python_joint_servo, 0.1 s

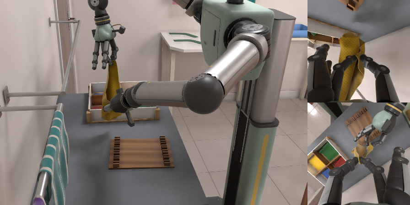R joints 125 18 -115 90 -71 46 106, 518 -58 367, -19 15 -97, 57 82 2, 0, tips 0 -9 145, 23 89 140, 0 5 148, -23 89 140. L joints 80 52 -107 118 -13 -10 -14, 526 14 192, 36 -75 -56, 90 44 0, 0, tips 0 12 146, 23 -78 145, 0 -6 148, -23 -79 145. Torso joints 800. Base. Camera 552 1204 800, -15 -89 -44, -99 15 3
right.servo_j([2.177, 0.314, -2.011, 1.568, -1.244, 0.798, 1.854])
right.gripper.move(0.000)
right.move_thumb(0.000, -0.009, 0.145)
right.move_index(0.023, 0.089, 0.140)
right.move_middle(0.000, 0.005, 0.148)
right.move_ring(-0.023, 0.089, 0.140)
left.servo_j([1.392, 0.901, -1.868, 2.058, -0.229, -0.169, -0.251])
left.gripper.move(0.000)
left.move_thumb(0.000, 0.012, 0.146)
left.move_index(0.023, -0.078, 0.145)
left.move_middle(0.000, -0.006, 0.148)
left.move_ring(-0.023, -0.079, 0.145)
torso.move(0.800)
base.move(0.000, 0.000, 0.000)

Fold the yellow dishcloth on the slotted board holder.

right.servo_j([2.200, 0.271, -2.047, 1.551, -1.250, 0.823, 1.713])
right.move_thumb(0.000, 0.002, 0.141)
right.move_middle(0.000, -0.012, 0.140)
left.servo_j([1.453, 0.912, -1.862, 2.051, -0.325, -0.099, -0.228])
left.move_thumb(0.000, -0.001, 0.141)
left.move_middle(0.000, 0.012, 0.140)
